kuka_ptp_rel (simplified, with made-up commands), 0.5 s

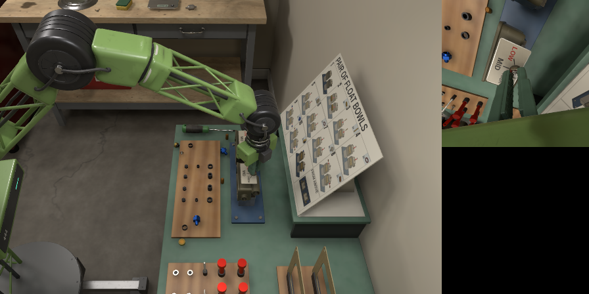R joints 6 43 79 0 59 56, 972 -100 1021, 0 0 -100, 89 46 0, 10. Torso joints 610. Base. Camera 740 -722 1866, 14 65 -75, 98 -20 1

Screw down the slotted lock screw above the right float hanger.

PTP_REL {A1 -0.01, A2 -0.07, A3 0.16, A4 -0.05, A5 -0.30, A6 21.32}
GRIP(6.8)
